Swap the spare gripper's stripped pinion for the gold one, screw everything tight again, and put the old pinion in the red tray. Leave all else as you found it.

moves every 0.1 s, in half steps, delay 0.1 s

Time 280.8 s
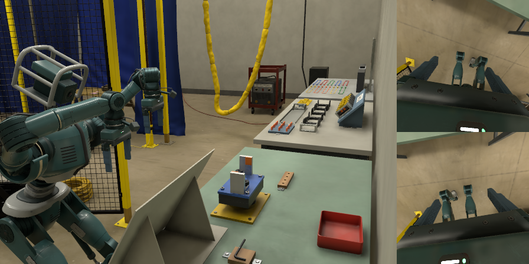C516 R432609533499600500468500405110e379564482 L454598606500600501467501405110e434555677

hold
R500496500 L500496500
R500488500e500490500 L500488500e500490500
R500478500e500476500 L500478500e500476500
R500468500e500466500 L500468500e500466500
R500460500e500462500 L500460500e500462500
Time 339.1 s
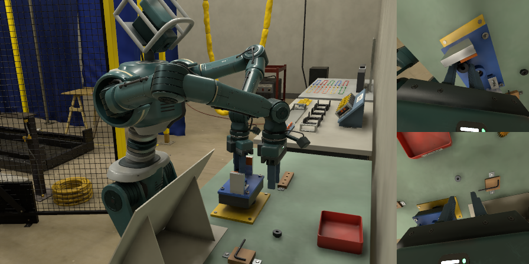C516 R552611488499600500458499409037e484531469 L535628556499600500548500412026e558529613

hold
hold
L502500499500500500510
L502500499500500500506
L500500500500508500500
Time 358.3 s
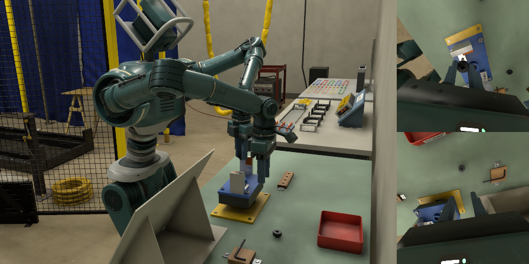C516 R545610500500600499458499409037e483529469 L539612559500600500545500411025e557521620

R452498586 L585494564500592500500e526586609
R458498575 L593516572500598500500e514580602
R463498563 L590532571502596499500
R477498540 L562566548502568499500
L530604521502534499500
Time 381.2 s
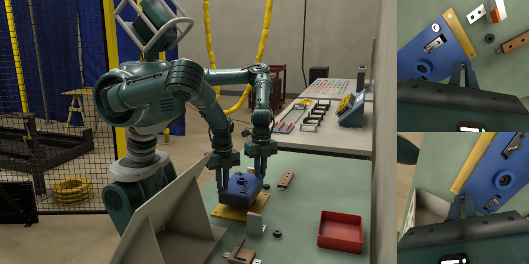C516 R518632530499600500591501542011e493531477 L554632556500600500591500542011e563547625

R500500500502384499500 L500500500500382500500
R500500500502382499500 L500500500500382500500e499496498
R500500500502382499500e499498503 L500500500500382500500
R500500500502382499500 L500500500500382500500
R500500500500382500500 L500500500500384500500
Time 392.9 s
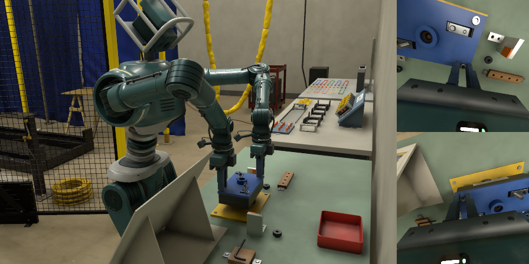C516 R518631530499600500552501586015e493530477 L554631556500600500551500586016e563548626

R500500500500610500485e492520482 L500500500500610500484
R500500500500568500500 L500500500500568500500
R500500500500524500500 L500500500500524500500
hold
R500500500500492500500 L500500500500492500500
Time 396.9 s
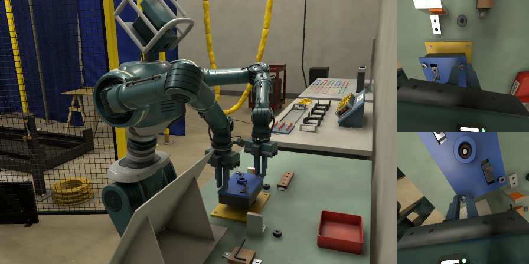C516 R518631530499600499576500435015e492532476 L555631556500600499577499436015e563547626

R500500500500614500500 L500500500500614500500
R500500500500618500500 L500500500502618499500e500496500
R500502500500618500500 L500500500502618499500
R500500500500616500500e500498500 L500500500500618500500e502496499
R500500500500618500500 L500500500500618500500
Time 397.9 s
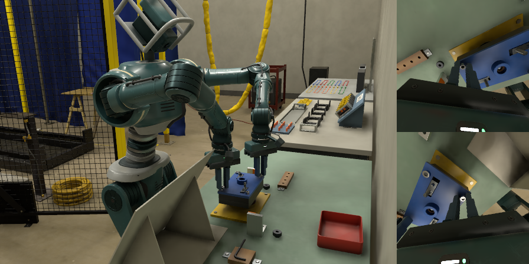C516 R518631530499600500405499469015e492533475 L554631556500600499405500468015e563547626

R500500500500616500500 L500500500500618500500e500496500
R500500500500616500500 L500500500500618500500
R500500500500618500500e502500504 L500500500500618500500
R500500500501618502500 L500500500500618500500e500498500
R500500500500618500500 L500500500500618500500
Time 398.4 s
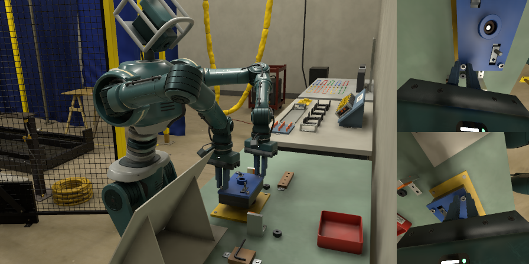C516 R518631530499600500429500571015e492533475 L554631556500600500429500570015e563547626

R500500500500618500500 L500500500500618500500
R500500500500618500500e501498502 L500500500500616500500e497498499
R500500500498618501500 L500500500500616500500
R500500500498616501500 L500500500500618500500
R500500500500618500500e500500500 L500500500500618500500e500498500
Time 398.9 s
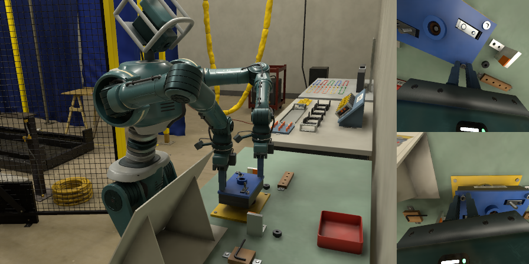C516 R518631530499600500532501595015e492533475 L554631556500600500531500595015e563547626

R500500500500618500500 L500500500500618500500
R500500500500610500485 L500500500500610500485
R500500500500568500500 L500500500500568500500e500498500
R500500500500524500500 L502500499500524500500
hold
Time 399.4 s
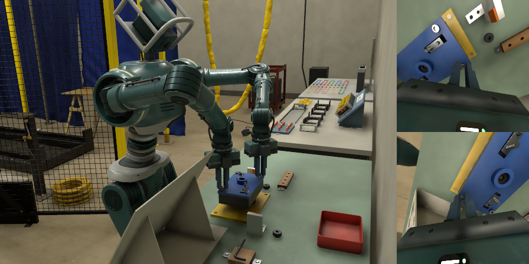C516 R518631530499600500596501529012e492533475 L554631556500600500595500530012e563547626

R501500502500492500500 L500500500500492500500
R501500502500450500500e502494504 L500500500500450500500
R501500502500406500500 L500500500500406500500
R501500502500386500500 L500500500500386500500e500498500
R500500500502382499500 L500500500500384500500
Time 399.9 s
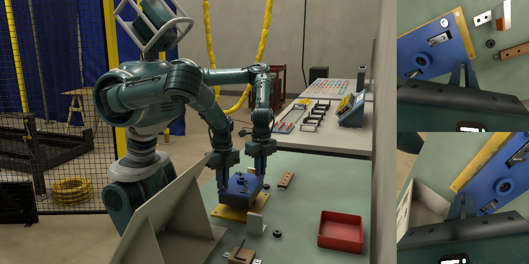C516 R518631530499600499581501559011e492533475 L554631556500600500580500560012e563547626

R500500500502382499500 L500500500500382500500
R500500500500382500500e499498503 L500500500500382500500e503498501
R500500500500382500500 L500500500500382500500
R500500500500382500500 L500500500500382500500
R499500498500382500500e500496500 L500500500500382500500e499496498
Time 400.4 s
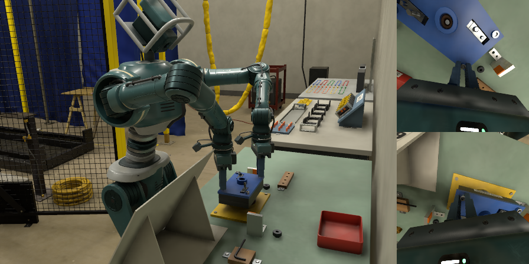C516 R518631530499600500483500598011e492533475 L554631557500600500482500598012e563547626

R499500498500382500500 L502500499500382500500
R499500498500382500500 L502500499500382500500
R499500498500384500500e500498500 L502498499500382500500e499498498
R499500498500384500500 L502498499500382500500
R501500497500382500500 L502498499500382500500
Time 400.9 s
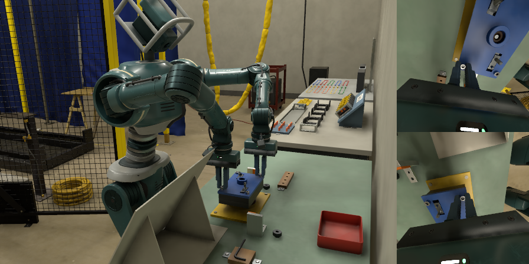C516 R518631531499600500404499529011e492533475 L554631557500600500404500528012e563547626

R501500497500382500500e498496501 L502498499500382500500e502498499
R501500497500382500500 L502498499500384500500
R501498497500382500500 L502498499500384500500
R502498499500382500500e500498500 L502498499500382500500e502498499
R502498499502382499500 L502498499500382500500
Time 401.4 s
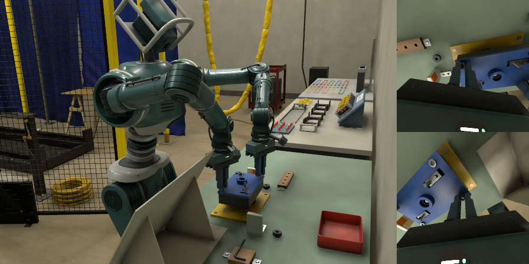C516 R518631530499600500432499427011e492533475 L554631557500600500432500427012e563547626

R502498499502382499500e500496500 L502498499500382500500e496496497
R502498499501384497500 L502498499500382500500
R502500499499382498500 L502500499500382500500
R502500499500382500500e502498504 L502500499500382500500e500498500
R502500499500390500500 L502500499500390500500
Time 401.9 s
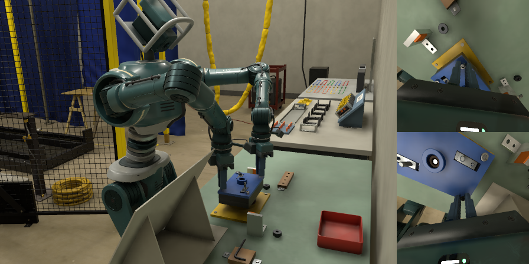C516 R518630530499600500535500406011e492532475 L554631556500600500536500407012e563547626

R500498500500432500500 L502498499499432498500
R501496502500476500500 L500496500499476498500
hold
R500498500 L500498500
hold
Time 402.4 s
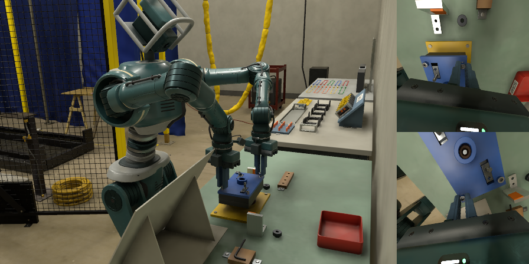C516 R518630530499600500577501437011e492532475 L554630556500600500578499437012e563546626

hold
R500504500 L500504500
R500506500500500500510 L500506500500500500510
R500504500500500500509 L500506500500500500508
hold
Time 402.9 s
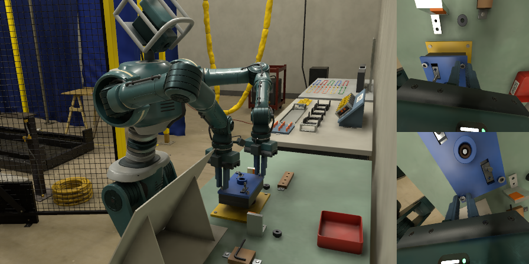C516 R518630530499600500577501437017e492532475 L554631556500600500578500437014e563547626

hold
R500496500 L498494501
R500470500500508500500 L499468503500506500500
R502446499500520500500 L500446504500518500500
R505458497500554500500e486470498 L496458511500550500503e498474514
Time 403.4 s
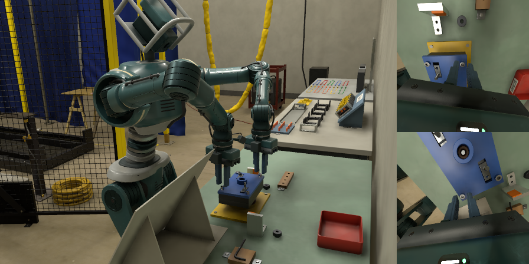C516 R518626530499600500574501433020e491531475 L555626557500600499576499434020e563545627

R511484495500588500500e495482504 L492482517500584500500e499486516
R515498493500602500500e501490506 L497498521500598500500e500496520
R513500494500604500500 L497500521500602500500e500502520
R513498494498606501500 L495498522502602499500e500502520
R513498494498606501500 L495500522502602499500e499500518
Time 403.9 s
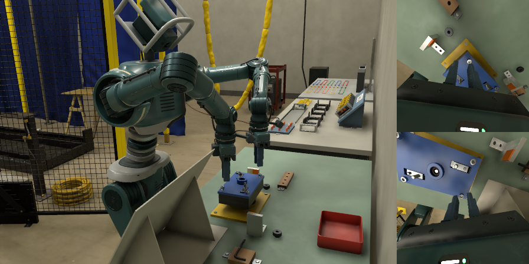C516 R521622529499600500500500400020e489526476 L553622562500600499504499400023e563542632

R511500495500606500500 L495500522501602502500e499500516
R513500494500606500500 L495500522501602502500e499498521
R513500494500606500500 L494498520500604500500e499498521
R513498494500604500500 L496498520500604500500e499498521
R513498494500604500500e499508494 L495498522500602500500e499498521
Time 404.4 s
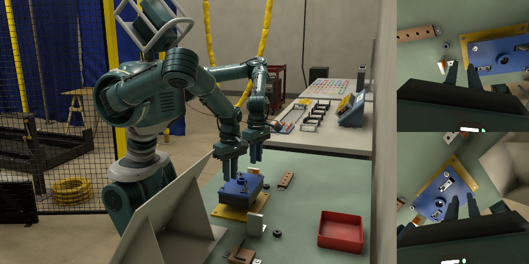C516 R525622527499600500416499446020e490523478 L552622567500600500420500440023e562542637

R513498494500606500500e498514492 L495500522500602500500e499500521
R513500494500606500500 L495500518500602500500e498498519
R513500494500606500500 L494500516500602500500e498498514
R513498494500606500500e501506497 L489498510502602499500e499498507
R511498495498606501500e499512494 L486498502502602499500e501498497
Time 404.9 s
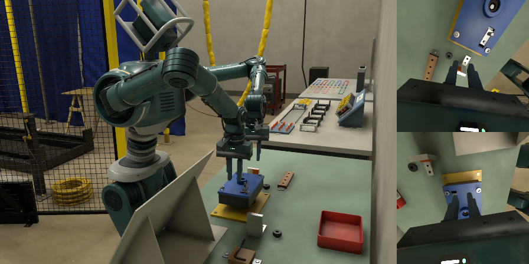C516 R528622526499600500409499542020e490523478 L550622573500600500405500531023e562541643

R513500494500606500500e504502503 L482500495500602500500e500498491
R513500494500604500500 L481500491500602500500e502496490
R513498494498604501500e502504499 L481500491500602500500e502498486
R513498494498606501500e500510496 L481498491500602500500e502498486
R513500494500606500500e502498504 L480498490500602500500e501498484
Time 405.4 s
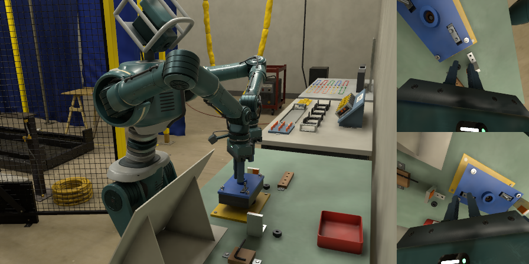C516 R531621524498600500485500599020e491524478 L545621571500600500471500596023e562541640

R514500496500606500500e503494507 L480498490500604500500e501498484
R514498496500606500500e501506497 L481500491500604500500e501498484
R511498495498606501500e501506497 L481500491500602500500e501498484
R512500492498604501500e503494507 L480500490500602500500e501498484
R513498494500604500500e503502501 L480498490500602500500e499498483
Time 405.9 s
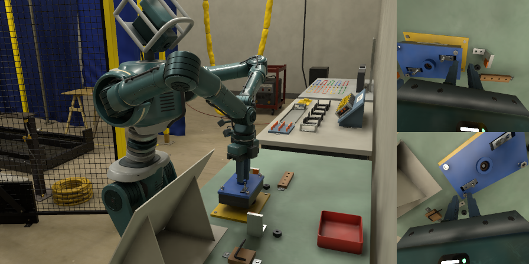C516 R535621523498600500575501566020e491525478 L540621568500600500563500578023e562540636

R513498494500606500500e501506497 L480498490500602500500e501498482
R513502494500602500500e504500505 L482502489500598500500e501500482
R509518496498580501500e510502511 L486518493500576500500e501508484
R505530497498554501500 L490532498500550500500
R504524498500528500500 L495524498501524502500
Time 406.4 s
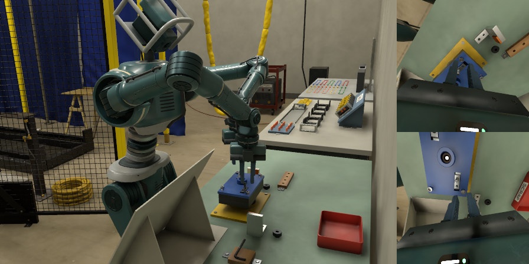C516 R538623521498600500599501485020e493525479 L535624566500600500600500506023e563541631

L499508498
L500500500500500500500
R498500501
R498502501 L500502500
R500514500 L499514498
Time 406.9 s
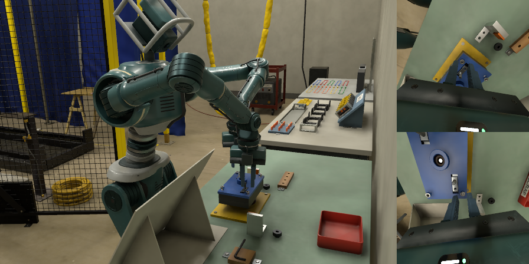C516 R538625521499600500598501478020e494527480 L535626566500600500600500499023e563542630

R499526498 L499526498
R499528498 L499528498498500501500
R500522500500500500480 L500522500498500501477
R498514501 L501512502
L500504500
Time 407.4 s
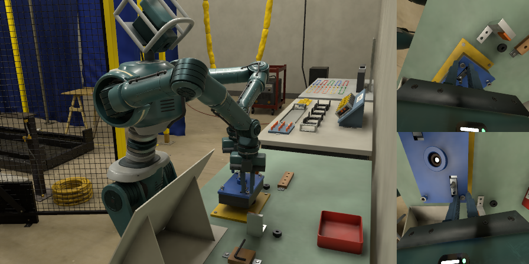C516 R538631521499600500598501478013e495530480 L534631566500600499600500499017e563546629

R500502500
R500502500500492500500 L500502500500492500500
R500502500500452500500e495520485 L500502500500452500500
R500502500500408500500 L500500500500408500500
R500502500500386500500 L500500500500386500500
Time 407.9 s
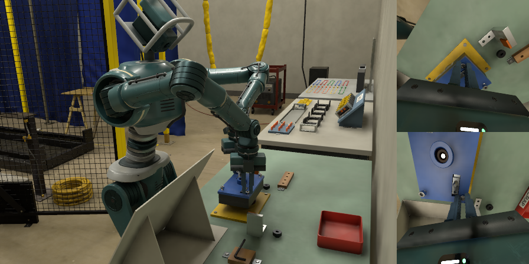C516 R538631521499600500600501503011e495532479 L534631566500600499597500524010e563547629

R500502500500382500500 L500500500500382500500e500508500
R500502500500382500500 L500500500500382500500
R500502500502382499500 L500502500500382500500
R500502500502382499500 L500500500500382500500
R500500500500382500500 L500500500500382500500e502512504
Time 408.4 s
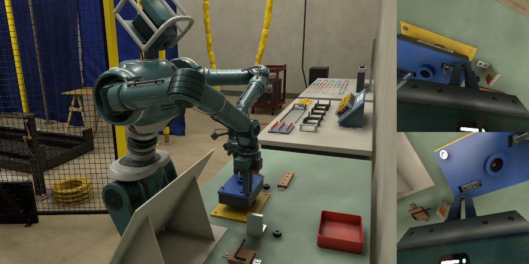C516 R538631521499600500543501590011e494536476 L534631566500600500522500598010e563550630

R500500500500382500500 L500500500500384500500
R500500500500382500500 L500500500498384501500
R500500500500382500500 L500500500498382501500e499510503
R500500500500382500500e499504498 L499500498500382500500
R500500500502382499500 L499500498500382500500
